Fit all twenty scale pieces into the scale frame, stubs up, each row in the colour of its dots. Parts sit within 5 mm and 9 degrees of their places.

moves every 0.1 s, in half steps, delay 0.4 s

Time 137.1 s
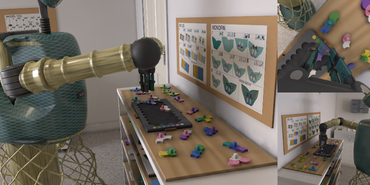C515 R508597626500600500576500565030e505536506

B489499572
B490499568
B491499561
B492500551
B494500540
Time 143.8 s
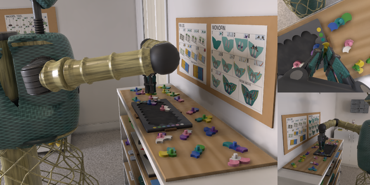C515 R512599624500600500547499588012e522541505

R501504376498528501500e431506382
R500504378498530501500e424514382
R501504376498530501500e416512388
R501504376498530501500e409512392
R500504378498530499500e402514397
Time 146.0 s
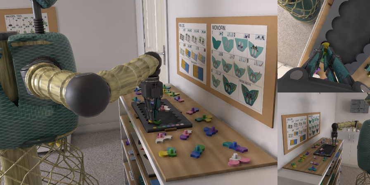C515 R511606538500600500593500536012e466550426

hold
R499502502
R498506501
R496508501
R496510501
R498510501
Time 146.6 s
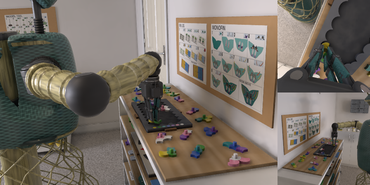C515 R511606538500600500593500536012e466550426

R499508502
R500506500
R500506500
R500508500
hold
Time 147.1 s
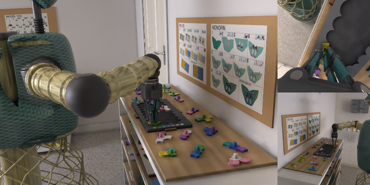C515 R510608538500600500593500536012e466550426

hold
hold
hold
hold
hold
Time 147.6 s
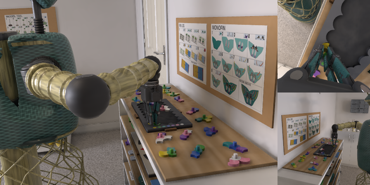C515 R510610538500600500593500536012e466551426

hold
hold
R500500500500500500510
R500500500500500500506
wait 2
R499498502
R498492501
R498484501
R499476502
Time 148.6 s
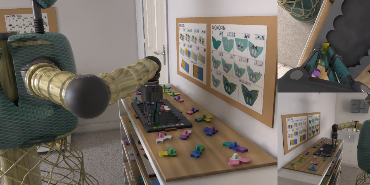C515 R510610538500600500593500536018e466551426

R502470499498498499512
R504468485498492499500
R509470467500486500500
R518480434500474500500
R525488407500460500500
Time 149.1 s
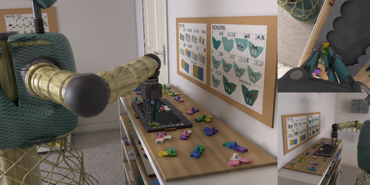C515 R510607538500600500593500536018e466550426

R526494395500456500500
R529494394500456500500
R529496394498454499500
R529498394498454499500
R529502394498454499500
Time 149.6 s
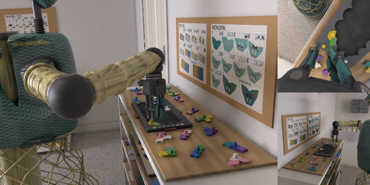C515 R514601524500600500584500554030e455550420

R531506394498454499500
R529512394498456499500
R527520400498458499500
R519526429498468499500
R510528461498482499500
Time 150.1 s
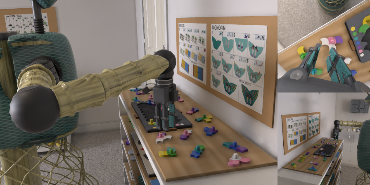C515 R521600497500600501557499582030e435554412

R506518487
hold
hold
hold
hold
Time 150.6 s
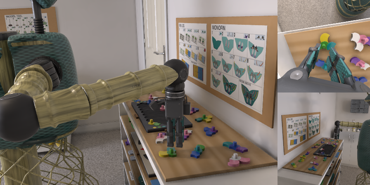C515 R528606472500600501524499597030e426557409

hold
R498510499
R498520501
R497522503
R498520501500500500492
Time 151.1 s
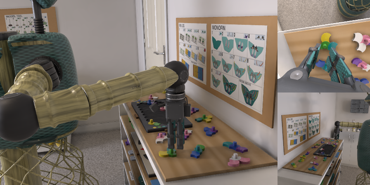C515 R528607472500600500523500597030e426557409

R499514502
R499508502
hold
hold
R500498500500500500478
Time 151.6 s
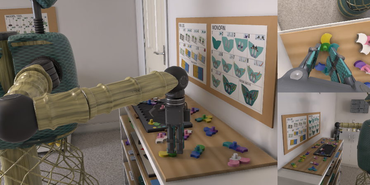C515 R527611472500600500524500597028e425558409

hold
hold
hold
R499498502
R499490502
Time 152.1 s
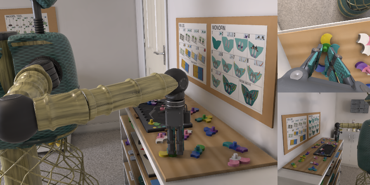C515 R527612472500600500524500597012e425558409

R499480502
R499468502
R499460504
R497458518500502500500
R494462538500506500500
R487474569500510500500
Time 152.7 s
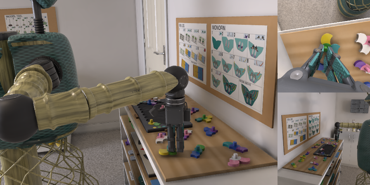C515 R527610472500600500524500597012e425557409

R484484597500516500500e550490514
R482492611499518502500e564492517
R482494613499518502500
R482496611502518501500
R482494611502518499500
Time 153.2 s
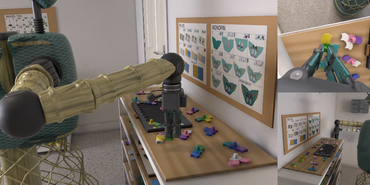C515 R526601483501600500529500596012e429555410

R482496613502518501500
R482500613502518501500e580482540
R482502613502518501500e583488545
R482502611500518500500e587484553
R482504611500518500500e590484559
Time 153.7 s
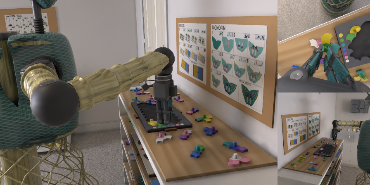C515 R521599514500600499546500589012e448552417

R482506613502518501500e588484565
R482508613502518501500e587486569
R482508605502516501500e581486576
R488508575502512501500e556492554
R493510542502508501500e530500533
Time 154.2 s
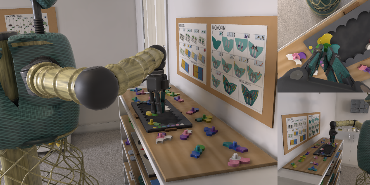C515 R516600544500600499560501580012e472547430

R498518516e513508514
R499526504e503510503
R500518500e499508498
R500506500
hold
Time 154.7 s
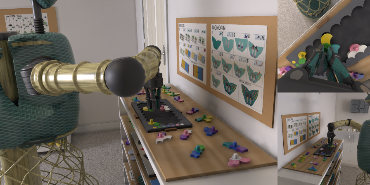C515 R513603564500600500569501572012e490544446

hold
R499502502
R499506502500504500500
R502508501
R502510501501502498500
R500510500
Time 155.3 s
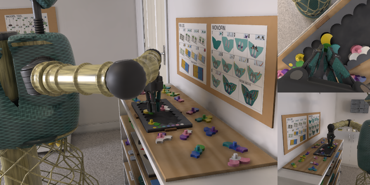C515 R513606564500600500569500572012e490545447

R498508501
R498504501
R494504500500498500500
R492504500500496500500
R494504500
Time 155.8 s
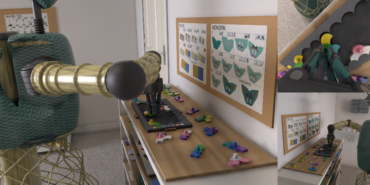C515 R513608564500600500571500571012e490546447

hold
R500502500
hold
hold
hold
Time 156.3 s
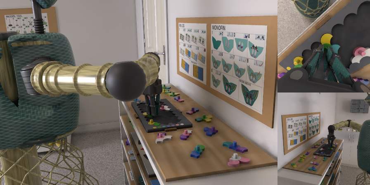C515 R512610564501600500569499572012e490547446

R499500502500500500510
R499500502500500500506
hold
hold
R498496499
R498490499
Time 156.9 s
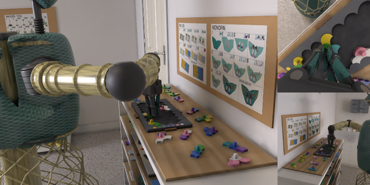C515 R512610564500600500569500572012e490547446

R499482502
R501474502e500494500
R503468495500500500512e495494497
R512468480499496502500e485492486
R528472458499490502500e472494474
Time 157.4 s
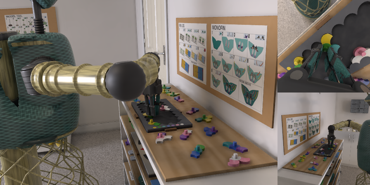C515 R512609564500600500569499572018e490546446

R548482428500482500500e452508454
R562490403500476500500e439512444
R566496396500474500500e436510445
R568498396498474499500e444516454
R568500396498474499500
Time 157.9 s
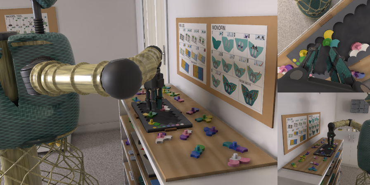C515 R514602561500600500568500574030e487544443

R569506397498474499500
R568514396499474498500
R560522409499478498500e468518479
R539528440499486498500
R520526470499492498500
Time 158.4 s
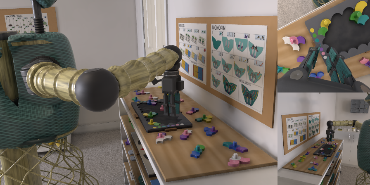C515 R533600532499600501547500588030e470548429

R509514490
R500504500498500499500
hold
R499498502
hold
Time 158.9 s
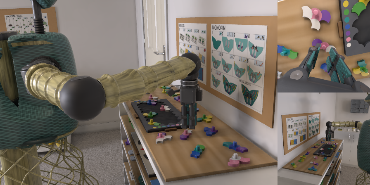C515 R546606511500600501531499595030e463551424

hold
R499498502
hold
R499498502
hold
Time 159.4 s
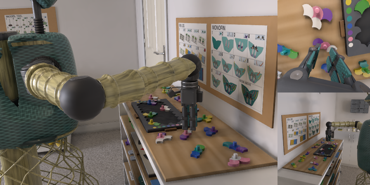C515 R546607511500600500531500595030e463551424

hold
R500510500
R500520500
R500522500
R499518502500500500492
R499514502
R500508500500500500472
hold
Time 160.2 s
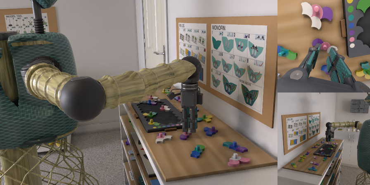C515 R546609511500600500531500595030e463552424

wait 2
R498498501
R498490501
R499480502
R499468502
R499460504
